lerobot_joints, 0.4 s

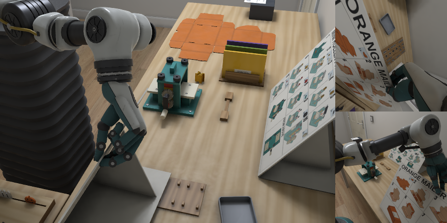R joints 64 15 40 -18 -83 -40, 606 -495 263, -34 -64 -69, 86 7 -50, 0, tips 15 40 124, 23 52 124, 6 51 125, -10 43 56, -22 42 50. Torso joints 428. Base. Camera 882 -883 720, -29 74 -61, 93 36 -1
{"j1.pos": 64.4, "j2.pos": 15.0, "j3.pos": 39.6, "j4.pos": -17.6, "j5.pos": -83.5, "j6.pos": -39.7, "grip.pos": 0, "thumb_x.pos": 14.8, "thumb_y.pos": 39.9, "thumb_z.pos": 123.9, "index_x.pos": 23.5, "index_y.pos": 51.7, "index_z.pos": 124.3, "middle_x.pos": 5.5, "middle_y.pos": 51.2, "middle_z.pos": 124.7, "ring_x.pos": -10.3, "ring_y.pos": 42.7, "ring_z.pos": 55.6, "little_x.pos": -21.9, "little_y.pos": 41.7, "little_z.pos": 50.4, "t1.pos": 427.7, "forward.pos": 0.0, "left.pos": 0.0, "turn_left.pos": 0.0}

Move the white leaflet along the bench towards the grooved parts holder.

{"j1.pos": 65.4, "j2.pos": 14.7, "j3.pos": 36.6, "j4.pos": -17.6, "j5.pos": -81.6, "j6.pos": -39.5, "grip.pos": 0, "thumb_x.pos": 20.3, "thumb_y.pos": 77.9, "thumb_z.pos": 101.8, "index_x.pos": 19.4, "index_y.pos": 34.5, "index_z.pos": 115.3, "middle_x.pos": 4.5, "middle_y.pos": 35.0, "middle_z.pos": 115.7, "ring_x.pos": -10.4, "ring_y.pos": 43.0, "ring_z.pos": 55.2, "little_x.pos": -21.2, "little_y.pos": 40.8, "little_z.pos": 51.0, "t1.pos": 427.4, "forward.pos": 0.0, "left.pos": 0.0, "turn_left.pos": 0.0}
